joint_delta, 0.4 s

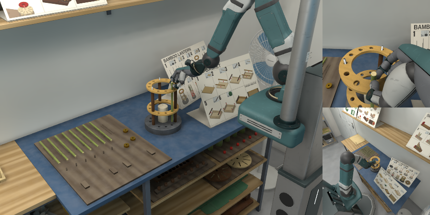R joints -18 21 137 -29 52, 519 190 1091, 21 57 -80, 94 -35 -1, 0, tips 17 36 106, 19 55 108, 7 45 63. Torso joints 778. Base. Camera -541 1129 1764, 68 -56 -48, -64 -77 -2

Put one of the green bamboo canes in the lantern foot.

R501508501490500500t501508496i501492495m500500500 B500500500
